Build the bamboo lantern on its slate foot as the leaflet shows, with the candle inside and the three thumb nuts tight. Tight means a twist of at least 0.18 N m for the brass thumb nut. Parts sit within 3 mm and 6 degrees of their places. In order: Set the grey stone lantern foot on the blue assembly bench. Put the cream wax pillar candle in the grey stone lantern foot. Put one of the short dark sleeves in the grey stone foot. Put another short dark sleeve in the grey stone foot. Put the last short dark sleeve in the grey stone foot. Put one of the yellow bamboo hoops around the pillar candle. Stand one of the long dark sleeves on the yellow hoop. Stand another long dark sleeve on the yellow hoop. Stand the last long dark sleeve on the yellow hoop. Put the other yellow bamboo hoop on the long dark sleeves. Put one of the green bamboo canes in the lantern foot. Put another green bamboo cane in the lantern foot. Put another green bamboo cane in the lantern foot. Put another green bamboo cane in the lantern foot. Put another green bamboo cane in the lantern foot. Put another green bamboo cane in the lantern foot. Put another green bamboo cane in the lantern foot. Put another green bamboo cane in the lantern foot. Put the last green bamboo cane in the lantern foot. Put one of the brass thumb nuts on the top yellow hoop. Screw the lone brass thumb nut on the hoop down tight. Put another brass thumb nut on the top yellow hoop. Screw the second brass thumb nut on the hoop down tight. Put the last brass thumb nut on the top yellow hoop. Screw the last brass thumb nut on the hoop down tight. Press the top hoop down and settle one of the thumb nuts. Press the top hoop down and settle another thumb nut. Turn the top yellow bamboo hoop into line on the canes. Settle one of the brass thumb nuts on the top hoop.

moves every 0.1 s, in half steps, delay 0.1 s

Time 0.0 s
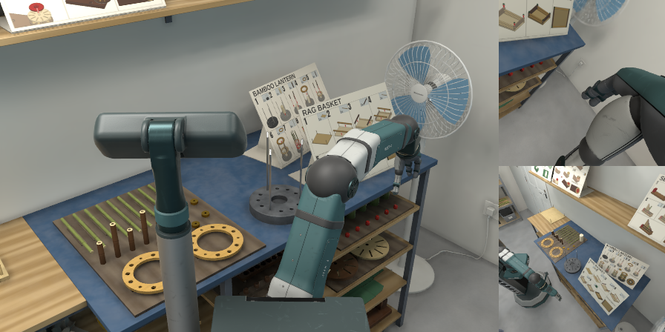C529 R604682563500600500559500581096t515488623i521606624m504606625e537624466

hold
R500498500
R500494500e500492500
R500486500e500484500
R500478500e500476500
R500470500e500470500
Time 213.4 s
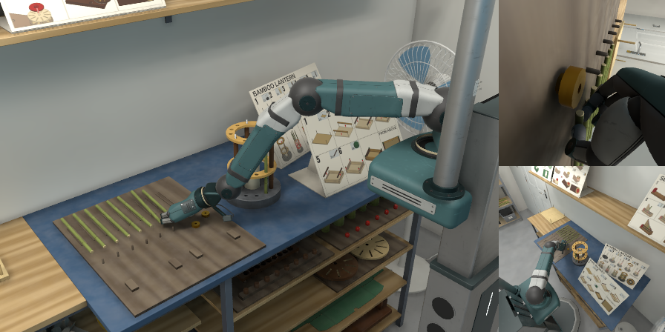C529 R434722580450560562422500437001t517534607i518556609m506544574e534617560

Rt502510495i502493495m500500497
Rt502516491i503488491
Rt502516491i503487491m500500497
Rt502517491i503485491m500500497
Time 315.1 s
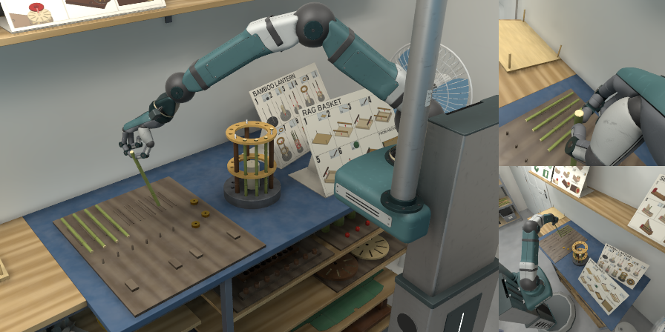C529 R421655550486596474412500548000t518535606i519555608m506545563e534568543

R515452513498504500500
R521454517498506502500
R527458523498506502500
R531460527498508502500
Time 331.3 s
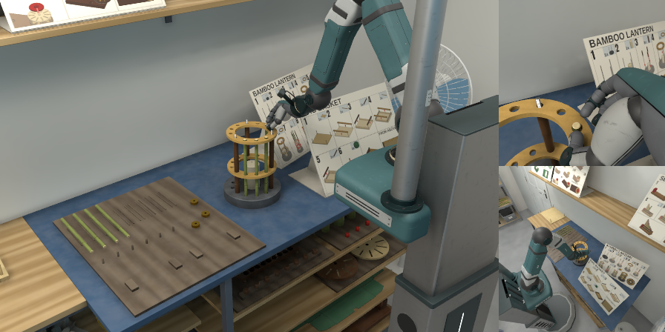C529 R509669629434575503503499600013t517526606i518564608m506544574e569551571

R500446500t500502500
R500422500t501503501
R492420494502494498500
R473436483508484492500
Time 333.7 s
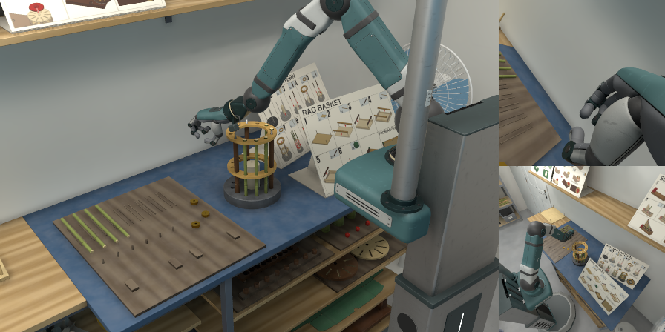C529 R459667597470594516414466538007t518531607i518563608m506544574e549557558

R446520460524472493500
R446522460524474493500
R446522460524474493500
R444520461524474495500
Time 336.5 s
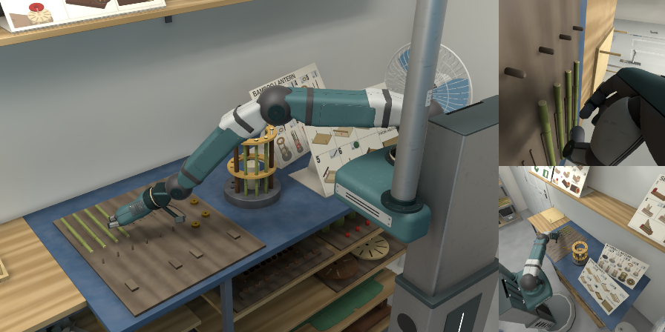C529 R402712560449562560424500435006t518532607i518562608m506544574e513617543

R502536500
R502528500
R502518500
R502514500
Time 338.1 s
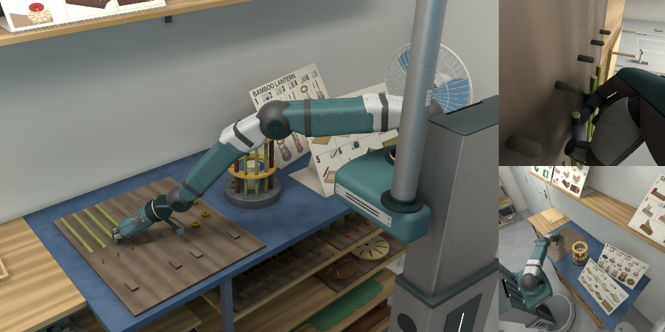C529 R402722560450563559424500435000t518535606i519554608m507544573e513626543

Rt501512494i501489493m500500497
R504500496500500500500t501508496i501492495m500500497
R508502492m500500497
R511502487500498500500t501510495i500490494m500500497
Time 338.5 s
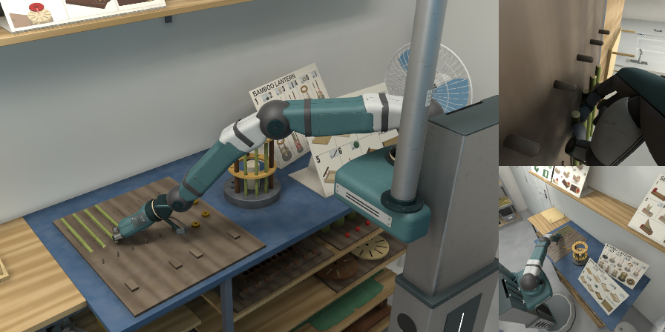C529 R402721560450563559424500435000t518535606i521554609m507544569e513625543

R513502485t502512494i501489493m500500497
R513502485t502513493i501487491m500500497
R509500488500498500500t502515491i502486490m500500497
R508500492t502511494i503490493
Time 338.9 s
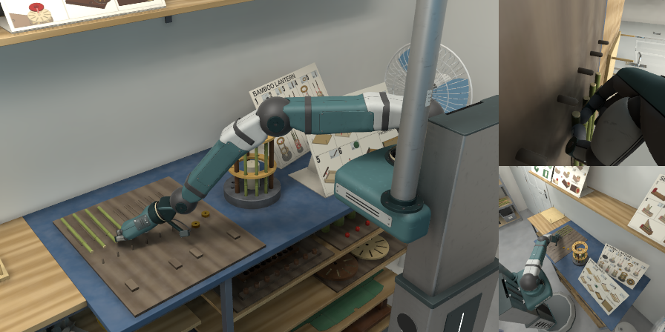C529 R405722557449563559425500434000t518535607i519554608m507544565e513623542

Rt501508495i501492495m500501499
R502500498t501503499i501497499m500500501
Rt500499500i500501500
Rt500496500i500503500
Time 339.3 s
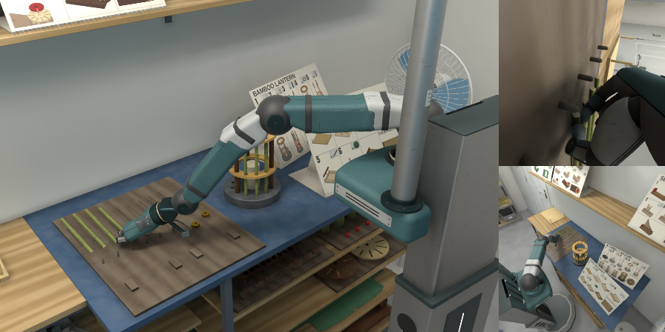C529 R406722556448563558425500434000t518535607i519554608m507545563e513621541

Rt500494501i499506500
Rt500495501i499508500m500499505
Rt500500499i499505500m500500506
Rt500502499i500502499m500499507
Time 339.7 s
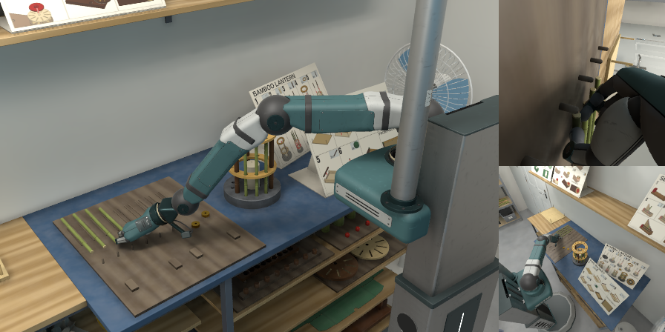C529 R406722555448563558425500434006t518530607i518560608m507544565e513621541

Rm500500505
R498504500
R496506502m500500502
R496506502m500501502
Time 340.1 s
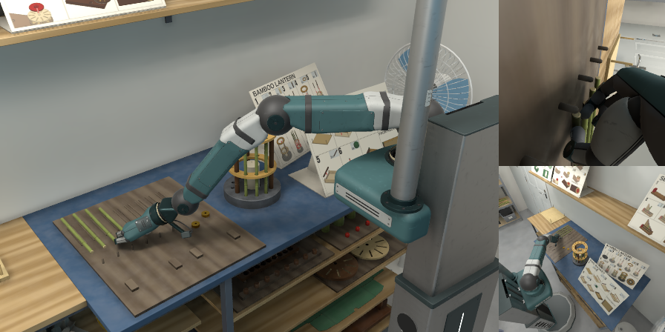C529 R406722555448563558425500434005t518532606i518562608m507543573e513622541

R498504500
hold
hold
Rt501505500i501495500
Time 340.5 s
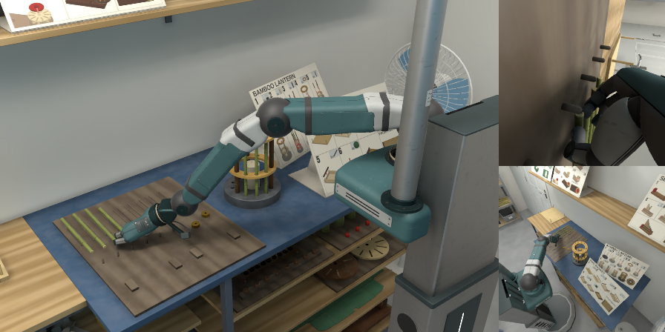C529 R405723556448563558425500434006t517532606i518562607m507544574e513623541

hold
hold
Rt500498500i500495500
Rt500500499i500498499
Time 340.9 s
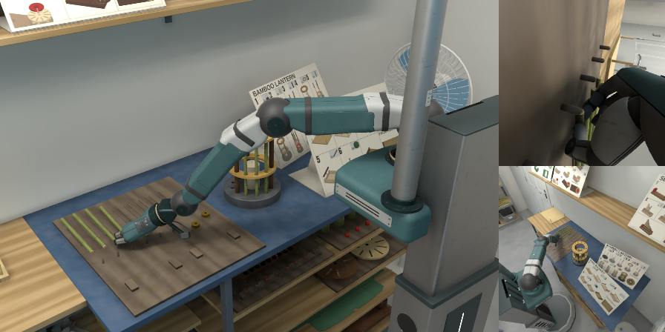C529 R405723556448563558425499434000t517536606i519558608m507544575e513623541

Rt501506496i501492496m500500497
Rt502514492i503488492
Rt502515491i503487491m500500497
Rt502516491i503485491m500500497
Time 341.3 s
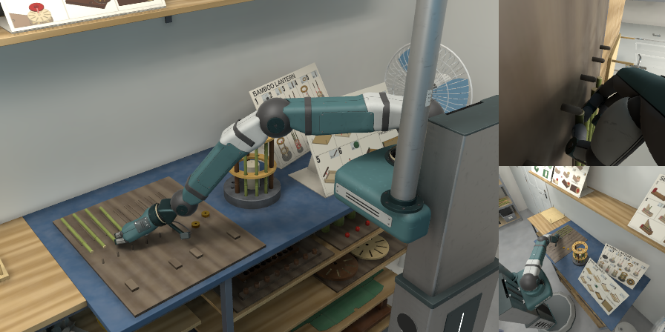C529 R405723556448563558425499434000t517535606i519556607m507544572e513623541

Rm500500497
Rt502516491m500500497
Rm500500497
hold
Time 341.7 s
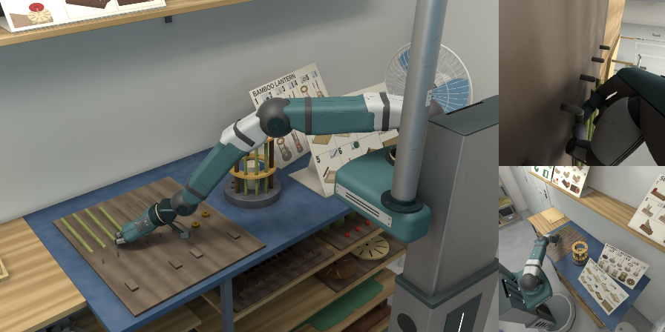C529 R405722556448563558425499434000t518536606i519556608m507544569e513623541

Rm500500497
hold
R502502500500500498500m500500497
R500494498498502496500
R496484496494502494500
R492470494490504492500t502515491i502487491m500501498
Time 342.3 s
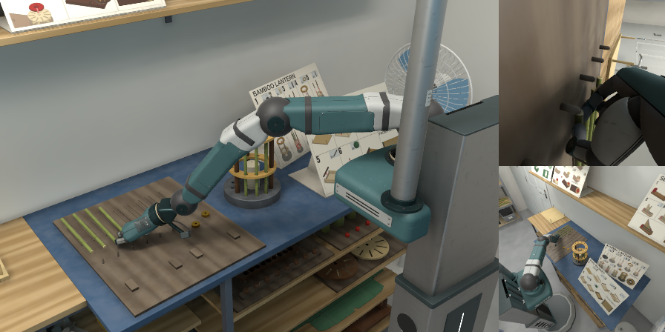C529 R405722556450564558425500434000t517536606i519556608m507544564e513622541

R490464492488506491500t501511494i501490494
R487458489483510487500t501507496i501493496
R485454487479512485500
R483448483477516483500t501508496
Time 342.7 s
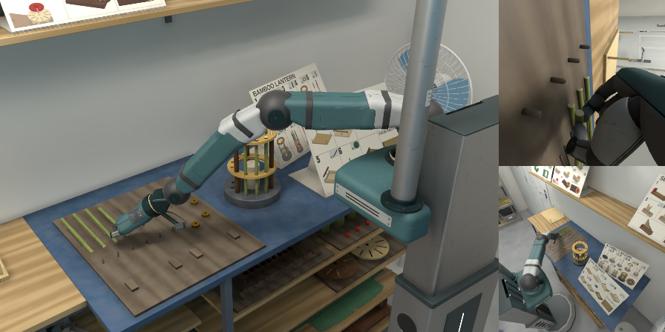C529 R403716554457572554422500438000t517536606i519556608m507545562e513617541

R481444481475518483500t501507496
R479446479473520483500
R479448477473522483500
R485450475473524485500
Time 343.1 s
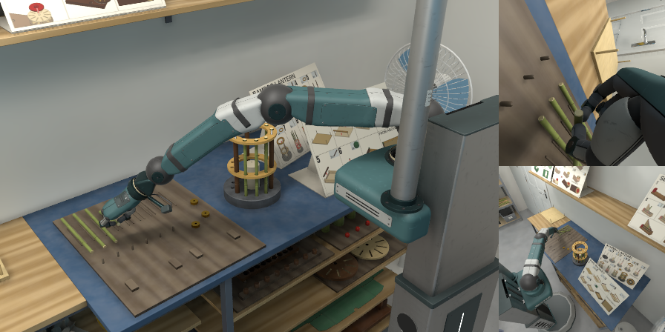C529 R400705549473586544414500449000t518536606i520555608m507545562e513614540

R491452474473524489500
R493456478476526491500
R497460482476526491500
R501464486476528493500
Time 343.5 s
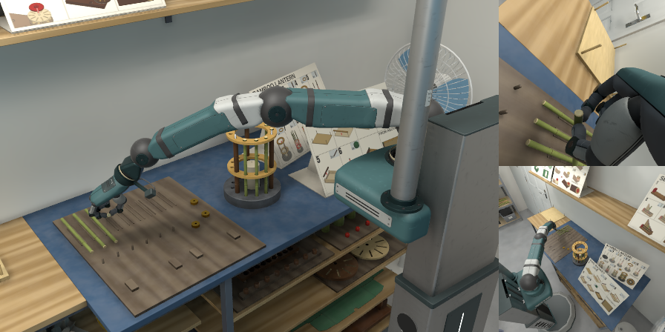C529 R398695544488595530406499465000t518536606i520555608m507545562e513615538

R505464488476528495500
R512464493478528495500
R516464499478530497500
R520466505478530499500
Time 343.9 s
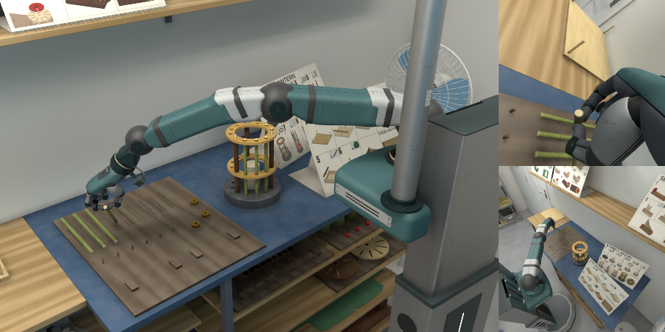C529 R399688541497599514401499485000t518536606i520555608m507545562e514611538

R524464507478530499500
R526464509478530499500
R526462509478530501500
R528456509478530503500
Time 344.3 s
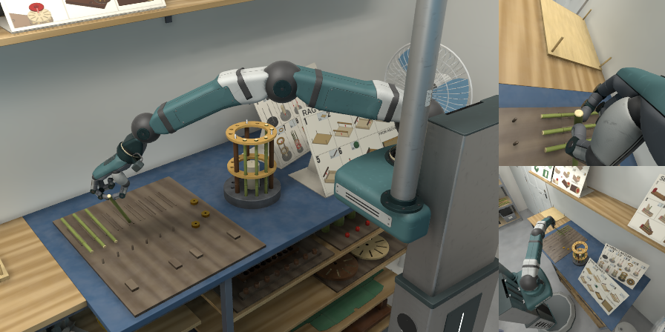C529 R404680541499600498400499508000t518536606i520555608m507545562e517598539

R531448511478530505500
R531448511480528505500
R529450511482526505500
R524456507484522505500
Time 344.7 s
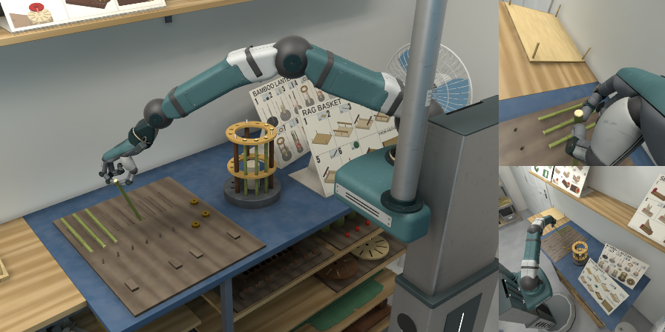C529 R410670542493598483405499530000t518536606i520555608m507545562e523584540

R520462505486520505500
R516470505488516503500
R514476505490512502500
R510484504494508502500
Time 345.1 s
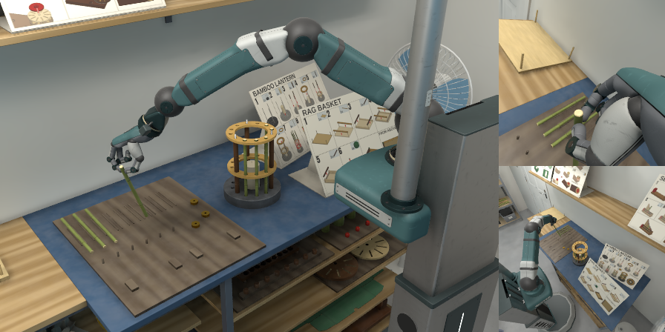C529 R414662543487596474410499544000t518536606i520555608m507545562e528575541

R506488502496506502500
hold
hold
hold
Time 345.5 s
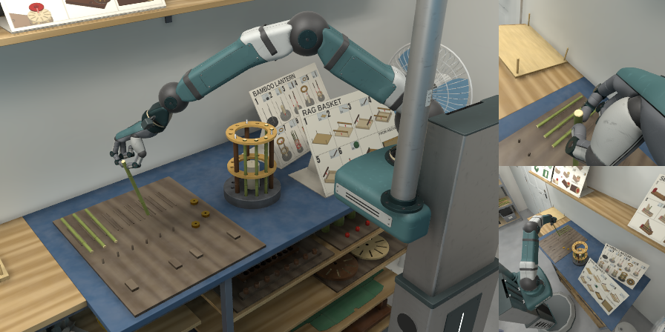C529 R416659544484594471412500548000t518536606i520555608m507545562e530572541

R504496504
R510492510500502500500
R515488515498504500500
R519486521498506500500
R525482527498508502500
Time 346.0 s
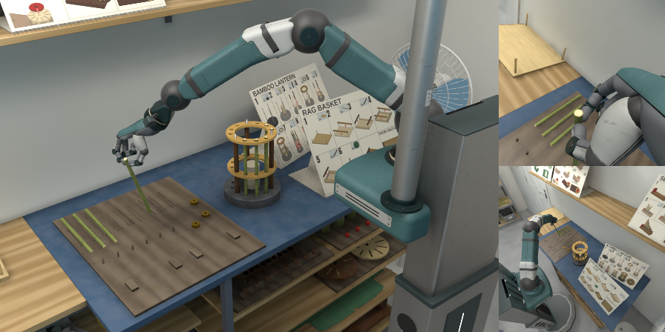C529 R417658545484594471413500549000t518536606i520555608m507545562e531570541

R529478531496510502500
R536476534496510502500
R538476538496512502500
R538474540496512502500
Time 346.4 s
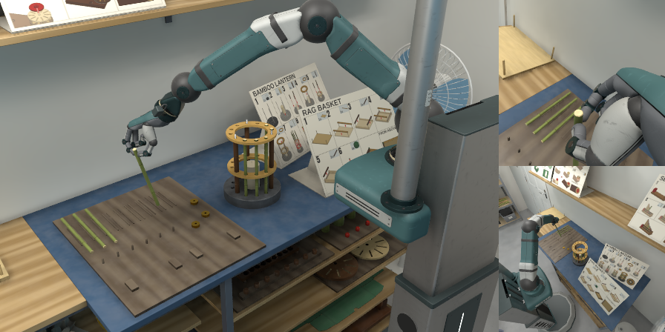C529 R423654552480593470417500555000t518536606i520555608m507545562e537564543

R536472540496512502500
R538472542496512502500
R538474540496512502500
R538474540496512502500
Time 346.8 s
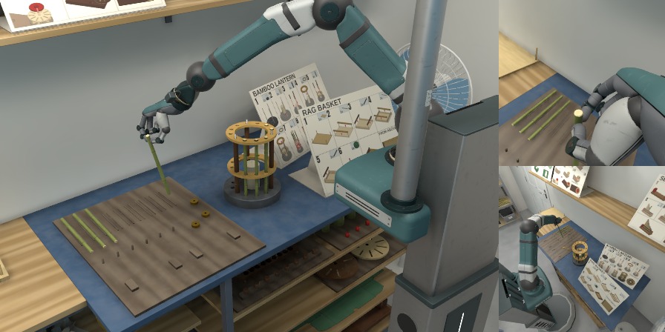C529 R431648560475592470422500562000t518536606i520555608m507545562e544558545

R538474540496512502500
R538474542496512504500
R538474540496512504500
R538474540496512502500
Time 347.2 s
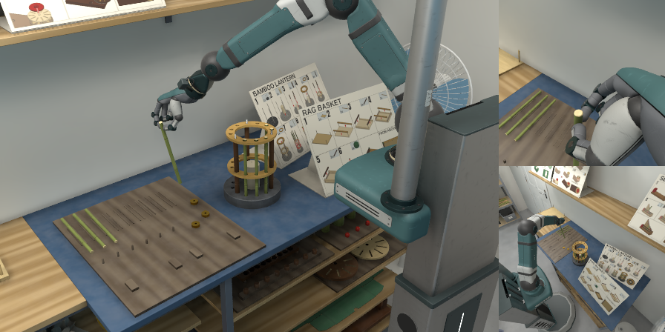C529 R439643568470590470428499570000t518536606i520555608m507545562e551553547

R538474540496512502500
R538474542496514502500
R538474540496514504500
R538472540498514504500
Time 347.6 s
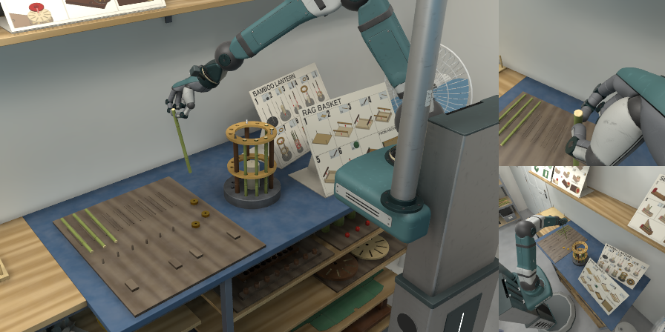C529 R446637577465589471435500576000t518536606i520555608m507545562e559548548

R538472540498512502500
R538474540496514502500
R538474540496514504500
R538474540498514504500
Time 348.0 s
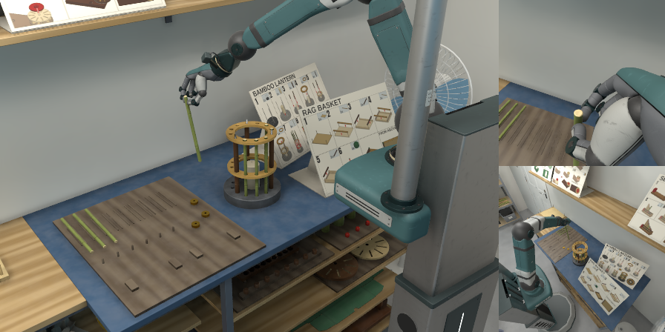C529 R454631585459587472443500582000t518536606i520555608m507545562e566545548

R538474540498514502500
R538474540496514502500
R538474542498514504500
R540474540498514504500
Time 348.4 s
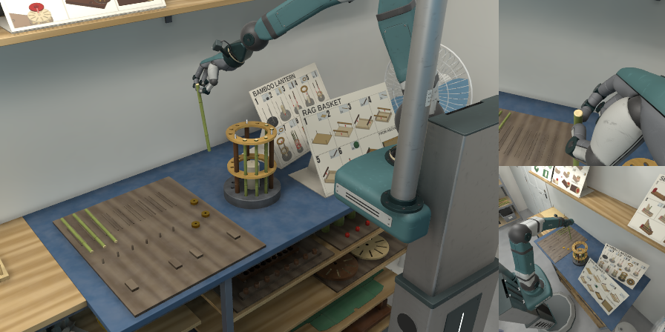C529 R461626593454585475452501588000t518536606i520555608m507545562e573543547

R540474540496516504500
R538474540496516504500
R538474540498514504500
R538476540498514504500
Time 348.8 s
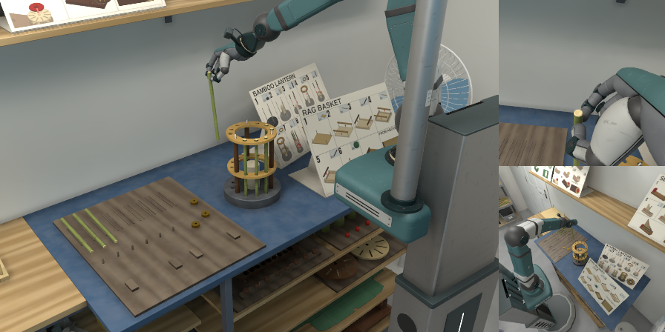C529 R469620601449583478462501593000t518536606i520555608m507545562e579541546

R538476538498514504500
R534478534498512502500
R527482529498510502500
R521490523498508502500t502507496
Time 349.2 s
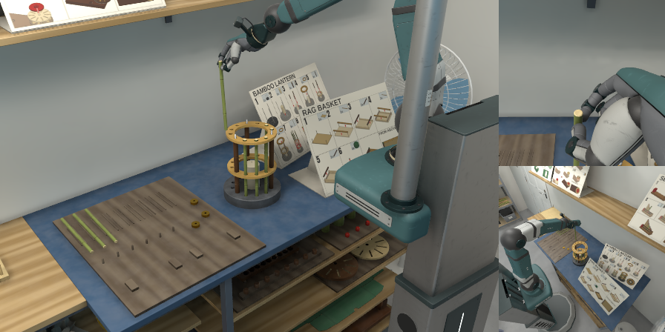C529 R476615609444581482471502596000t518536606i520555608m507545562e583540545

R517496519500506502500
R513506515500506502500
R510514510
R506516506
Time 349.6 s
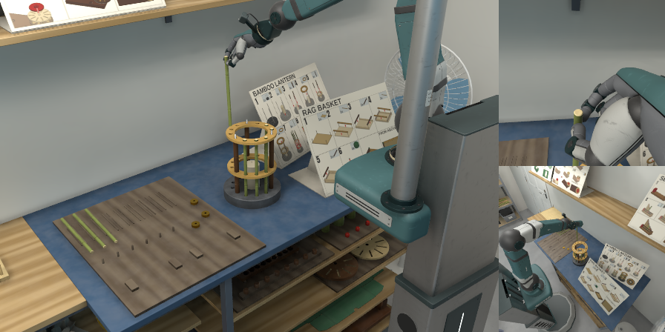C529 R480614613442580484476502597000t518536606i520555608m507545562e585539545

R502514504
hold
hold
hold
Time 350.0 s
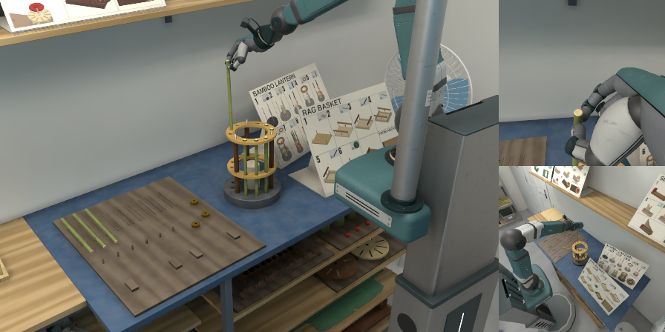C529 R481617614442580485477502597000t518536606i520555608m507545562e584539546

R502500500
R502502500502500502500
R500504500504500504500
R502506500
R502506500502498502500
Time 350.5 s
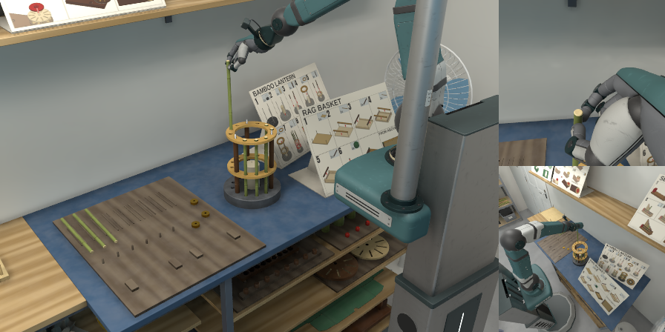C529 R481617614441579486477500597000t518536606i520555608m507545562e584539545

R500508500
hold
R500502500500500500500
hold
